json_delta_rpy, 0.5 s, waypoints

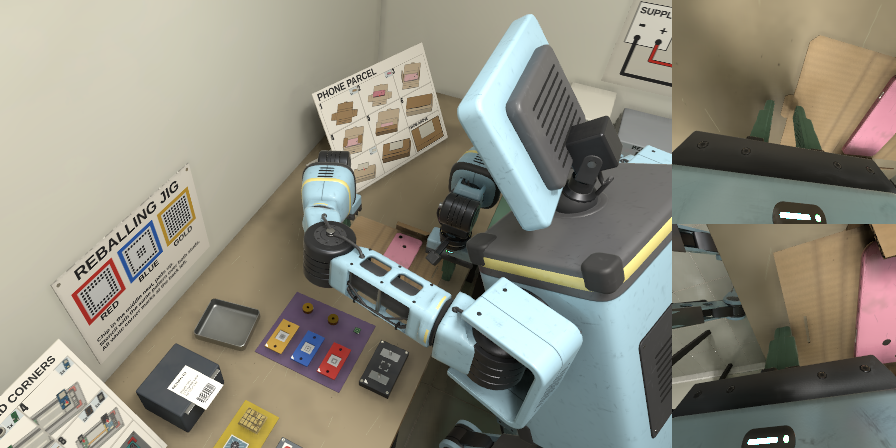R 328 -8 12, -3 -1 -100, 94 33 -3, 0. L 605 90 22, -7 -2 -100, -94 -33 7, 28. Base. Camera -83 732 1017, 51 -47 -72, -67 -74 0

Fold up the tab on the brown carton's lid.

{"right": {"position": {"x": -4.0, "y": -1.5, "z": -2.0}, "rotation": {"roll": -0.1, "pitch": 0.5, "yaw": 0.0}}, "left": {"position": {"x": -0.4, "y": -1.2, "z": -11.3}, "rotation": {"roll": 0.0, "pitch": -0.1, "yaw": 0.0}}, "base": {"forward": -0.1, "left": -0.1, "turn_left": 0.0}}
